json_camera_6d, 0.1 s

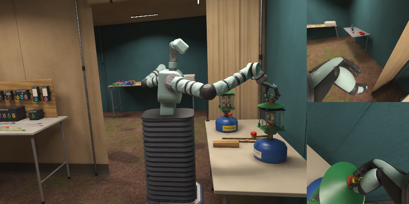R 676 -15 1359, 6 98 18, 97 -1 -25, 19, tips 12 24 104, 18 55 105, 3 56 105. L 231 -214 2427, 65 74 -17, -25 0 -97, 30, tips 13 -18 104, 18 -61 105, 3 -60 105. Base. Camera 638, -7 -98 -18
{"right": {"position": [0.676, -0.015, 1.359], "rotation": [0.243, -0.190, 0.951, 0.968, -0.013, -0.250], "gripper": 0.019, "thumb": [0.012, 0.024, 0.104], "index": [0.018, 0.055, 0.105], "middle": [0.003, 0.056, 0.105]}, "left": {"position": [0.231, -0.214, 2.427], "rotation": [0.716, -0.672, -0.189, -0.252, 0.004, -0.968], "gripper": 0.030, "thumb": [0.013, -0.018, 0.104], "index": [0.018, -0.061, 0.105], "middle": [0.003, -0.060, 0.105]}, "base": [0.000, 0.000, 0.000]}

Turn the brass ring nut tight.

{"right": {"position": [0.676, -0.015, 1.359], "rotation": [0.470, -0.188, 0.862, 0.881, 0.035, -0.473], "gripper": 0.004, "thumb": [0.013, 0.033, 0.102], "index": [0.017, 0.048, 0.103], "middle": [0.004, 0.053, 0.104]}, "left": {"position": [0.231, -0.214, 2.426], "rotation": [0.716, -0.672, -0.190, -0.252, 0.005, -0.968], "gripper": 0.030, "thumb": [0.013, -0.018, 0.104], "index": [0.018, -0.060, 0.105], "middle": [0.003, -0.061, 0.105]}, "base": [0.000, 0.000, 0.000]}
